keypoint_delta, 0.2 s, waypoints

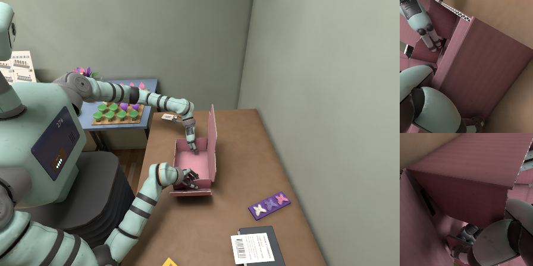R -22 698 432, 64 73 -24, 17 17 97, 0, tips 13 32 104, 17 44 104, 4 44 105. L -34 704 654, 30 95 1, -4 1 100, 17, tips 13 -27 103, 18 -57 105, 4 -57 105. Base. Camera 725, -1 68 73, 100 1 0

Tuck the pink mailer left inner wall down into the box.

R500501500501499500501499500t501511496i500493497m500496498 L497504501507497486505497515t501493498i500507498m500503499 B500500500
